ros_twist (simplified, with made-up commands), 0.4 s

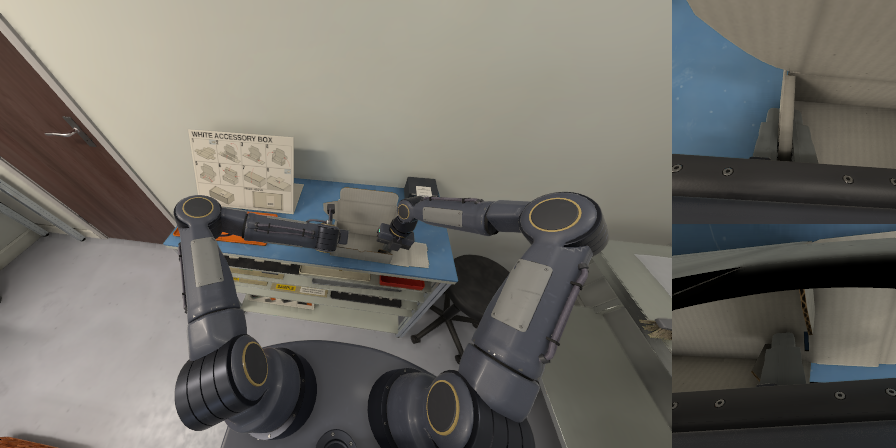R 498 -100 20, -7 20 -98, -4 -98 -20, 0. L 554 86 25, 65 -2 -76, -3 -100 0, 9. Base. Head 8 50. Camera 50 11 704, 63 9 -77, 14 -99 0

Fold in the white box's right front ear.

right_twist: {linear: {x: -0.020, y: 0.016, z: 0.001}, angular: {x: 0.00, y: 0.02, z: -0.02}}
right_gripper: {position: 0.000}
left_twist: {linear: {x: 0.000, y: 0.000, z: 0.000}, angular: {x: 0.00, y: 0.00, z: 0.00}}
left_gripper: {position: 0.007}
cmd_vel: {linear: {x: 0.000, y: 0.000}, angular: {z: 0.000}}
head: {pan: 0.00, tilt: 0.00}
